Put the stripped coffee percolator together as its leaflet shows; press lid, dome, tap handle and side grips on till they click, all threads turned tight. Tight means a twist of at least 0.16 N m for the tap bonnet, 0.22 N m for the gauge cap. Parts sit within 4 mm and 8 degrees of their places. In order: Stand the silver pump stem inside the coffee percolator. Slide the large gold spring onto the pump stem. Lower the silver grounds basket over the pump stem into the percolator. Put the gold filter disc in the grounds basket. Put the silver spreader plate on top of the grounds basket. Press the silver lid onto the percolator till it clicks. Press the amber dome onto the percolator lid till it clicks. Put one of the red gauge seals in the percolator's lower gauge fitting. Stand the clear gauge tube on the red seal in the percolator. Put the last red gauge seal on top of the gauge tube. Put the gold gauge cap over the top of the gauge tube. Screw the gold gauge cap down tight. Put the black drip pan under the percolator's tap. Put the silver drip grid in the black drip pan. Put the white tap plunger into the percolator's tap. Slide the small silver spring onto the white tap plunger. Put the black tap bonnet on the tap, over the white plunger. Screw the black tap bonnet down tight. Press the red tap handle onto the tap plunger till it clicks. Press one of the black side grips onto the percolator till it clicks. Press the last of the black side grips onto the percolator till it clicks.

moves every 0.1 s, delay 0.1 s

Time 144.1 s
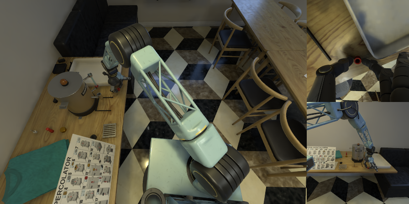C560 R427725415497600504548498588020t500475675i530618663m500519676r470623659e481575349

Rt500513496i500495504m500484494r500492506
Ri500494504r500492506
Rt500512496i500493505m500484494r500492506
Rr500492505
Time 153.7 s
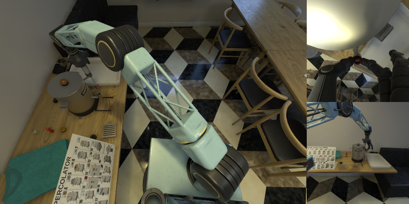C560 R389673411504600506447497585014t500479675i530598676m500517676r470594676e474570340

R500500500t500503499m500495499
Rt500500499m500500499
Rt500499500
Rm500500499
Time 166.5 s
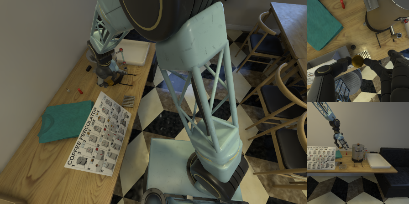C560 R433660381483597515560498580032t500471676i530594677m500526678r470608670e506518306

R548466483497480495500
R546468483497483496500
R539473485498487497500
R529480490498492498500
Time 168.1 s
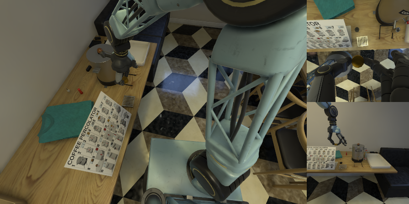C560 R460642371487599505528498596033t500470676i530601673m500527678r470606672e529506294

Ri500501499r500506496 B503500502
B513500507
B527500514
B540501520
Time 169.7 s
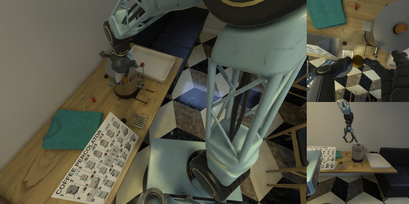C560 R460642371487599505528499596033t500470676i530602672m500527678r470610669e529506294

B521500501
B535500501
B547500501
B557500500
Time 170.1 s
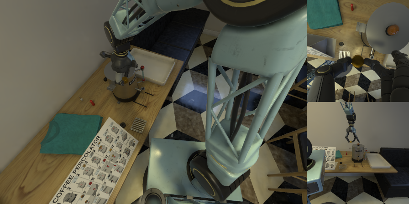C560 R460642371487599506528498596033t500470676i530602672m500527678r470610669e529506292

B563500500
B567500500
B567500500
B565500500
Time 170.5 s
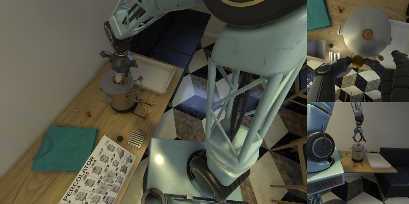C560 R460642371487599505528498596033t500470676i530602672m500527678r470610669e529506294

B559500500
B551500501
B539500500
R500499498 B527500500
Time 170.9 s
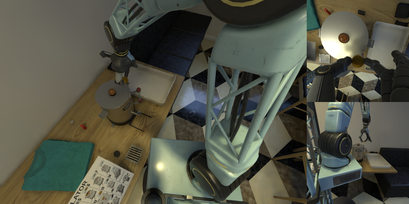C560 R460642371487599505528499596033t500470676i530602672m500527678r470610669e528507292

B513500500
hold
hold
hold
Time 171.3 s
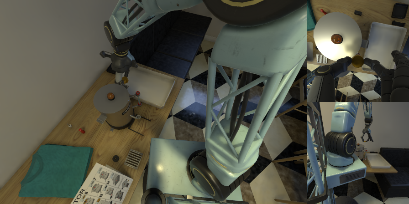C560 R460642371487599505528499596033t500470676i530602672m500527678r470610669e529507295

hold
hold
hold
R510509501500494502500
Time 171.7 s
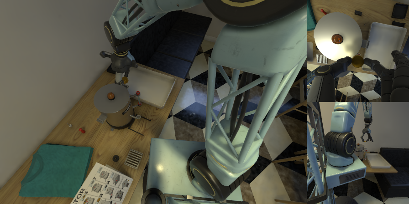C560 R460642371487599505528498596033t500470676i530602672m500527678r470610669e529506294

R520518502501488504500
R527523503501483506500m500493498
R527522503501480507500t500506499i500497502m500491498r500501499
R526523503500478508500t500507498i500495503m500490497r500500499
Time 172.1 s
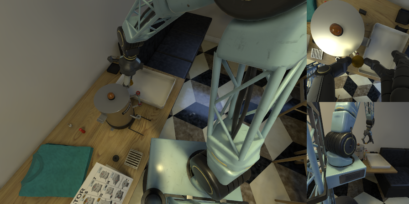C560 R467649372481598504511499599033t500470676i530602672m500527678r470610669e532507297

R526523504499478508500i500494503m500488497r500499500
R526522504499479508500t500508497m500487496
R526523504499480507500t500509497i500497501m500485495r500503498
R522525503499483506500i500498501
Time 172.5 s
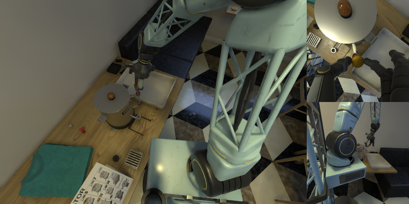C560 R476657373472596497484499599033t500471676i530597675m500527678r470603673e539509306

R517525502499487504500
R509517501499493502500
hold
hold
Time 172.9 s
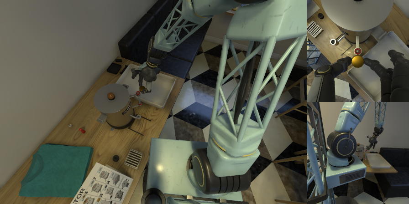C560 R483666374468594490466499594032t500471675i530595676m500527677r470604673e545513316

Rt500506499i500499500m500490498
Rt500503500i500501500m500494499r500504497
Rt500503499i500504498r500506496
R501499501t500504499i500506498r500507495
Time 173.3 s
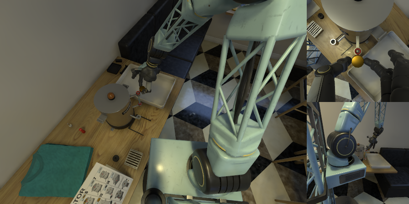C560 R483666374468594490466499594033t500470676i530595676m500527678r470604673e545513317

Ri500505498
hold
R500500500i500502499r500506496
hold
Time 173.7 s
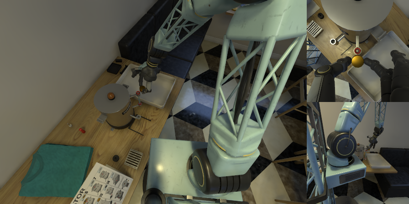C560 R484666374468594490466499594033t500470676i530601674m500527678r470606671e545513317

hold
R492501497
R485503493
R481503492501500500500
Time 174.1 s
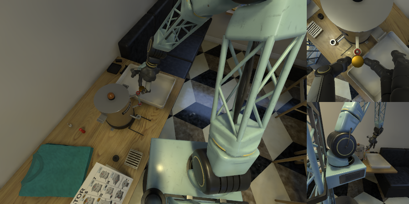C560 R482667373468594489466499594033t500470676i530602673m500527678r470611668e544514317

R484504493
R491506496
R497510499500500501500
R501511501
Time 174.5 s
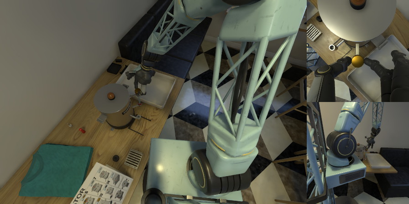C560 R476669371468594490466498594033t500470676i530602673m500527678r470611668e542514318

R502510500500501501500
R500506499500508500500
R500502499500514500500m500493498
R500501499500511500500t500506498i500499500m500491497r500499500
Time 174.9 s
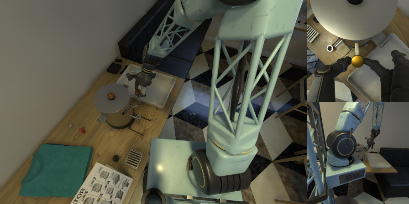C560 R476672371466594492472498596033t500470676i530602673m500527678r470611668e542516320

R500500500500505500500t500505499i500498501m500493498r500499501
Rt500504499
Ri500500499m500494498r500504497
Ri500500499m500495499r500503498
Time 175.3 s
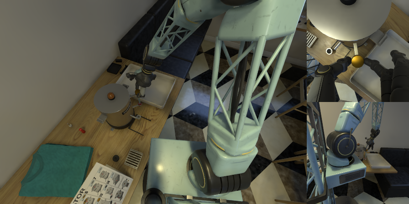C560 R476672371466594495479498598033t500470676i530600674m500527678r470608671e541515319

Rt500501500i500501500m500498500r500501500
Rt500499500m500501500r500499500
Rr500499501
Rt500499500m500501500r500498501
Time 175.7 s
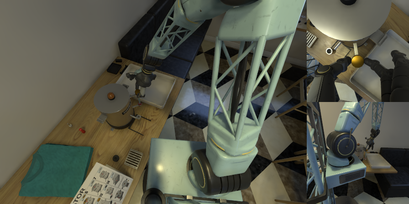C560 R476672371466594495479498598035t500469676i530602673m500528678r470607671e541515319

Rt500499500i500499500m500501500r500500501
Rt500497500m500503500r500499501
Rt500496500m500503500
Rt500497500i500502499m500503500r500501499
